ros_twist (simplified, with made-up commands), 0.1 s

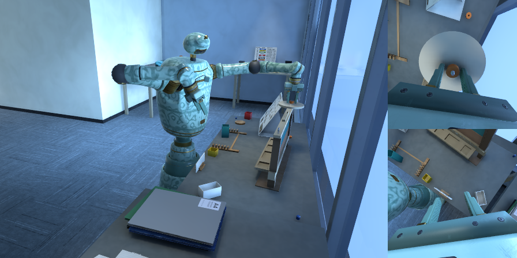R 326 -332 382, 25 40 -88, 84 -54 -1, 56. L 626 336 328, 0 0 -100, 96 28 0, 38. Base. Camera 915 -1426 744, -47 81 -35, 86 51 2

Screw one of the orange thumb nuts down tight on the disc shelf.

right_twist: {linear: {x: 0.000, y: 0.000, z: 0.000}, angular: {x: 0.00, y: 0.00, z: 0.00}}
right_gripper: {position: 0.056}
left_twist: {linear: {x: -0.004, y: -0.001, z: 0.004}, angular: {x: 0.00, y: 0.01, z: -0.04}}
left_gripper: {position: 0.000}
cmd_vel: {linear: {x: 0.000, y: 0.000}, angular: {z: 0.00}}
